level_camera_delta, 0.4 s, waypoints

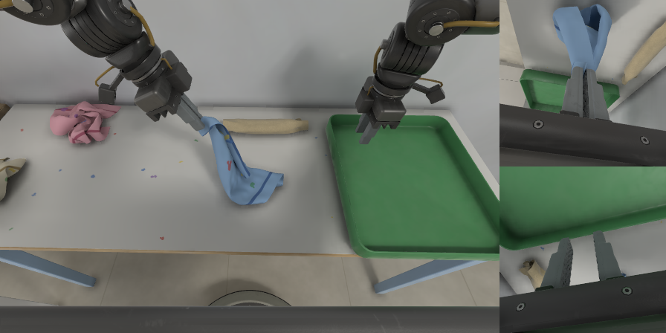R 271 427 395, 0 100 0, -2 0 -100, 26. L -102 337 343, 44 90 1, 2 -3 100, 3. Base. Head 0 55. Camera 568, 0 82 57, 100 0 0

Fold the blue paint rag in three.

R500500500500500500500 L452545501498500503501 B500500500 E500500
